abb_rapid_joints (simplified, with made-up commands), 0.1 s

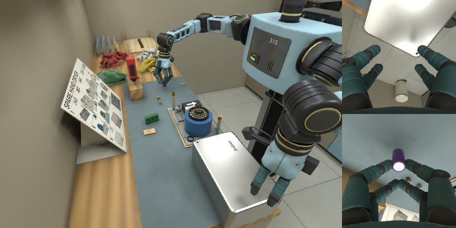R joints 68 79 -76 110 -95 73 81, 455 -343 939, 16 12 -98, -63 78 0, 15, tips 18 -16 129, 19 15 130, -19 4 127, -19 -5 127. L joints 125 91 -115 114 -86 99 -127, 383 415 1043, 0 0 -100, -87 -49 0, 58, tips 18 37 131, 19 -37 131, -19 -37 131, -19 37 131. Torso joints 722. Base. Camera 656 580 1440, -20 -76 -62, -96 28 -3
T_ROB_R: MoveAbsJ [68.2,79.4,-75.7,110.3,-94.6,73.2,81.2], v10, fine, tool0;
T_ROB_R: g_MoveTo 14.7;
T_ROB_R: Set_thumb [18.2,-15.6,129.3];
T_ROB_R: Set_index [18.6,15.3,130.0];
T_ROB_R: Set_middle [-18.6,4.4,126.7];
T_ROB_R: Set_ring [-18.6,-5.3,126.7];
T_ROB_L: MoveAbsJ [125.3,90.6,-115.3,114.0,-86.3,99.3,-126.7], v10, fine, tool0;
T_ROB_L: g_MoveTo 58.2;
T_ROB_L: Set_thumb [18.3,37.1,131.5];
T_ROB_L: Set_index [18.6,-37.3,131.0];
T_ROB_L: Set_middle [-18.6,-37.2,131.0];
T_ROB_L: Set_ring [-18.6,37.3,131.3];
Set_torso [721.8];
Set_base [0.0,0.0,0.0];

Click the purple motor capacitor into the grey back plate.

T_ROB_R: MoveAbsJ [74.2,76.4,-72.5,113.9,-92.2,81.9,87.6], v300, fine, tool0;
T_ROB_R: g_MoveTo 0.0;
T_ROB_R: Set_thumb [18.2,7.4,118.3];
T_ROB_R: Set_index [18.6,-21.7,107.0];
T_ROB_R: Set_middle [-18.6,-20.6,108.7];
T_ROB_R: Set_ring [-18.6,19.7,109.7];
T_ROB_L: MoveAbsJ [125.2,90.5,-115.4,114.0,-86.3,99.3,-126.8], v10, fine, tool0;
T_ROB_L: g_MoveTo 58.3;
T_ROB_L: Set_index [18.6,-36.5,130.9];
T_ROB_L: Set_middle [-18.6,-37.5,131.1];
T_ROB_L: Set_ring [-18.6,37.8,131.6];
